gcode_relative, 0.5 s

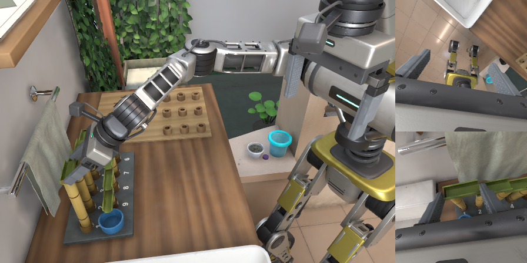R 718 -255 225, 68 -30 -67, -40 -92 1, 67. L 389 109 480, 0 0 -100, 0 -100 0, 110. Base. Camera 737 333 748, -40 -66 -64, -85 53 -2

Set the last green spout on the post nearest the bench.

T1 G91 G1 X-0.1 Y0.4 Z-0.2 A0.0 B-0.2 C0.1 S80.8
